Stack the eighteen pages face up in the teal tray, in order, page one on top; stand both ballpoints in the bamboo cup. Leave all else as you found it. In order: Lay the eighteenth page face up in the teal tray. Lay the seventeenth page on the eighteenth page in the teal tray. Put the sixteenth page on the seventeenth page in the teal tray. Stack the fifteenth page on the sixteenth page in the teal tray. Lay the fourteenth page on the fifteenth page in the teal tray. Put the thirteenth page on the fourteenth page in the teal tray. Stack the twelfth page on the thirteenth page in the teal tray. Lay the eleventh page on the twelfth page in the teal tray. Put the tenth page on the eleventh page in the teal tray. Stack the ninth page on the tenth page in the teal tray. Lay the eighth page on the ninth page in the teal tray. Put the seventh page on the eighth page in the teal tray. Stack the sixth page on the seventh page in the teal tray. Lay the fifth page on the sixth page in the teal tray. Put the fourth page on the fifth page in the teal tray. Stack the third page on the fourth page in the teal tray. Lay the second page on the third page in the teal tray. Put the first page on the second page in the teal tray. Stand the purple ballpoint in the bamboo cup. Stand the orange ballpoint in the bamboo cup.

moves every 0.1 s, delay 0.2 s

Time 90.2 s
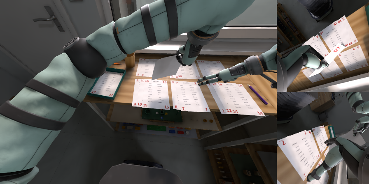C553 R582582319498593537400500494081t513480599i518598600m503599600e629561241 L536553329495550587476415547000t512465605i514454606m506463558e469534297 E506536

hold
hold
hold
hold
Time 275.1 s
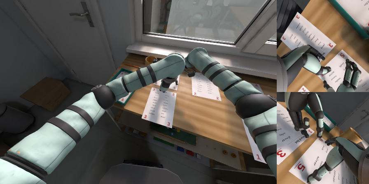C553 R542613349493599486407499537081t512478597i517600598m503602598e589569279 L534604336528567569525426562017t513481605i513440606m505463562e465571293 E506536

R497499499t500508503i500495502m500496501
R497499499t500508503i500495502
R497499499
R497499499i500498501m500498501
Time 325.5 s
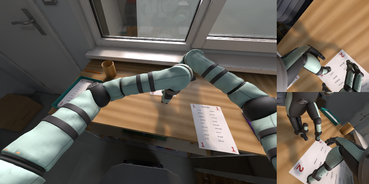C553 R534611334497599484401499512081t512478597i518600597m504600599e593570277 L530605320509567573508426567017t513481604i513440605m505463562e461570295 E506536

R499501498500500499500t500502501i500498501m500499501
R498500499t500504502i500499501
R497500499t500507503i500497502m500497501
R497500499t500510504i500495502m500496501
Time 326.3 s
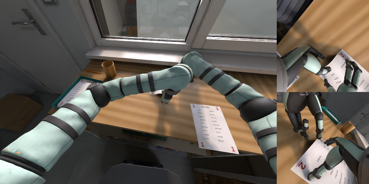C553 R533613335497599485401499513081t513483599i518595600m504599599e592571277 L530605320509567573508426567017t513481604i513440605m505463562e461570295 E506536

Ri500499501m499499501
Rt500506502i500498501m499498502
hold
hold
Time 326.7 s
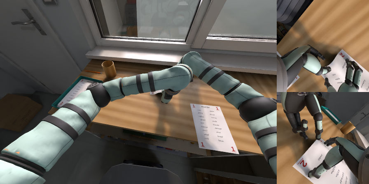C553 R533612335497599485401499513081t513486601i518594600m504597599e592571277 L530605320509567573508426567017t513481604i513440605m505463562e461570295 E506536

Rt499503501 L499501507
Rt499502500 L499504515501500500500
Rt499501500i500501500 L500504517
L500501515t500498500i500502500
Rt499500500 L500499512t500495500i500505500
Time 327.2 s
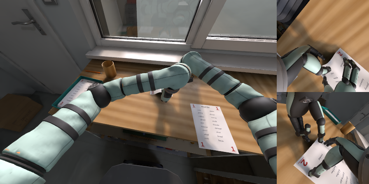C553 R533612335497599485401499513081t513488601i518593601m504597600e592571278 L530606324509567574508426566017t513481604i513440605m505463562e461571295 E506536

L500499509t500495500
L500499504t500495500i500505500
R499501498t499500500i500501500 L499499500t500496500i500505500
R500494498t499499500m500499501 L499499498t500497500i500505500
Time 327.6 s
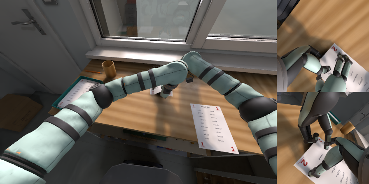C553 R533612335497599485401499513081t513488601i518594601m504596600e592571277 L531607330509567574508426566011t513478604i513444605m505463562e463571295 E506536

R501483498t500496498i500502499m500501500 L499499498t500496500i500505500
R506469498t500494498i500503499m500502500 L499499498502500500500t499496500i500506500
R512461497 L498498497504500499500t500496500i501506500
R518461493503500500500t500497499i500502499 L498498496504500499500t500496500i501506500
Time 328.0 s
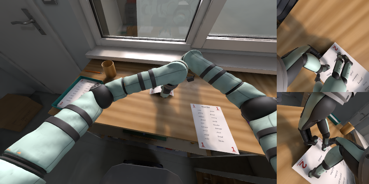C553 R533609334497599484401499513081t513486601i518595601m503596601e593569277 L531607329509567574508426566005t513474604i513449606m505463562e463571294 E506536

R523466489506500499500m500501499 L499498496504500499500t500496500i501506499
R529474485509500498500 L500497497505499498500t500496500i501506498
R533481480512500498500 L499497497505498497500t500495500i501506498
R536486477514499498500 L498497497505498496500t500494500
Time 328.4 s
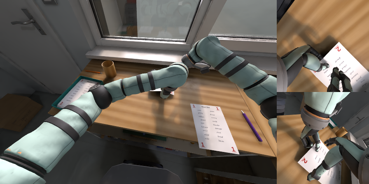C553 R541594332498599490401499513081t513481599i518597599m503598601e601561274 L531607329510562578507422562000t513469604i514456606m505463562e462572294 E506536

R537488476515499498500 L498496498505498495500t500493500i500504499e495509498
R538489476515500498500 L498494498504497494500t500495498i500503499
R538489476515500498500 L498492498503495493500t501492498i501507498m500500498
R535490478514500498500 L499490499503495492500t501492497i501508497m500500497
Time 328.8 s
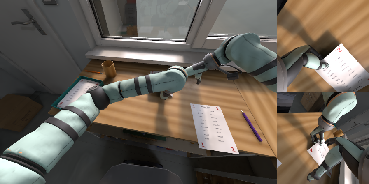C553 R557587324501599511401500512081t513481599i518598599m503598600e617559258 L530606328511555583501417556000t513467606i514456606m505463562e459575294 E506536

R532492480512500498500 L499490499503496492500
R523494485509500498500 L498493499502497495500m500500497
R512495491505500499500
R504497496 L499498500
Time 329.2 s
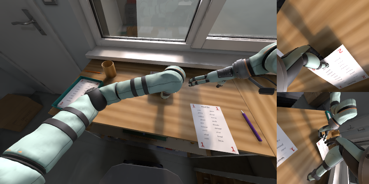C553 R573583315504595532401500513081t513481599i518598599m503598600e629554238 L530602328511550586487415551000t512467606i514456606m505463560e456576295 E506536

R501499499 Lm500500499
hold
hold
hold
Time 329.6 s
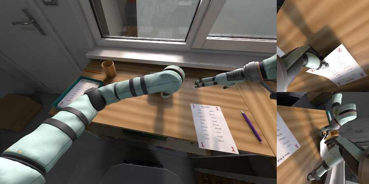C553 R576582313505593537401500513081t513481599i518598599m503598600e631552233 L530602328511550586486415551000t512467605i514455606m505463558e455576295 E506536

R499498499501500499500
L499492499
R499498499500500500500 L499477501
L499463502499500499500
L499457501
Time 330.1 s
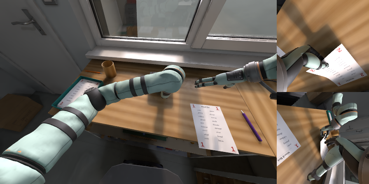C553 R576582313505593537401501513081t513481599i518598599m503598600e631552233 L530601328511549586486415550000t512467605i514455606m505463558e456575295 E506536

L499456501
L499455502
L499453502
L499452501e507468502
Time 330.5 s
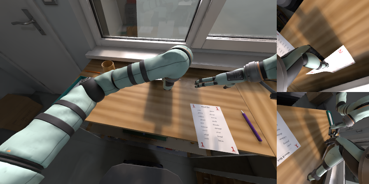C553 R576582313505593537401500513081t513481599i518598599m503598600e631552233 L530584329511550586485415551000t512467605i514455606m505463558e457564298 E506536

L499453501e508470500
L499456501e507471500
Re500500502 L499464501e506476499
L499476500
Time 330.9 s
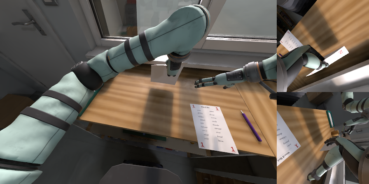C553 R576582313505593537401500513081t513481599i518598599m503598600e631552233 L530564331511550586485416551000t512467605i514455606m505463558e459549300 E506536

L498487499
L498495499
hold
hold
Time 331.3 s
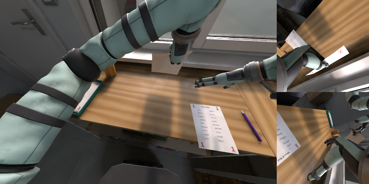C553 R576582313505593537401500513081t513481599i518598599m503598600e631551233 L530553331511550586485416551000t512467605i514455606m505463558e460541299 E506536

hold
L499498499
hold
hold
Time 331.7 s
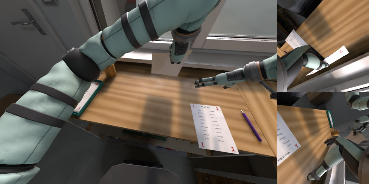C553 R576582313505593537401500513081t513481599i518598599m503598600e631551233 L530552331511550586485415551000t512467605i514455606m505463558e460540299 E506536

hold
hold
hold
B499506503
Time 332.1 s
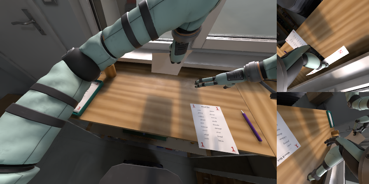C553 R576582313505593537401500513081t513481599i518598599m503598600e631551233 L530552331511550586485415551000t512467605i514455606m505463558e460540299 E506536

B496517508
B492530514
B489542520
B487551525
